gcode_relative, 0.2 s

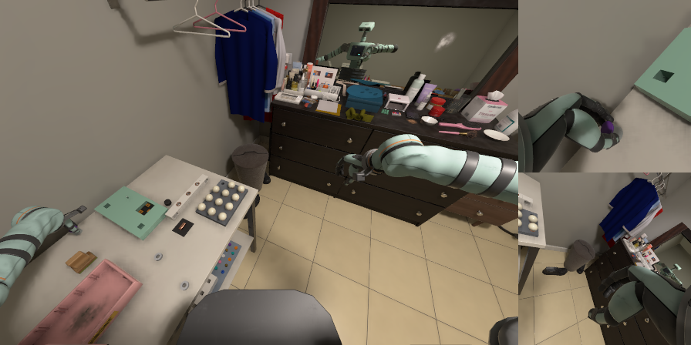R 460 -272 252, 0 0 -100, 99 17 0, 29, tips 13 19 105, 20 61 105, 6 61 105. L 381 704 45, 0 1 -100, -47 -88 -1, 18, tips 13 -23 104, 21 -52 106, 5 -55 105. Base. Head 0 45. Camera 94 1 672, 68 0 -74, 0 -100 0

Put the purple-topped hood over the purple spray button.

T1 G91 G1 X0.0 Y0.0 Z0.0 A0.0 B0.0 C0.0 S29.7
T2 G91 G1 X-0.1 Y-11.0 Z28.2 A0.0 B0.1 C-1.0 S2.9
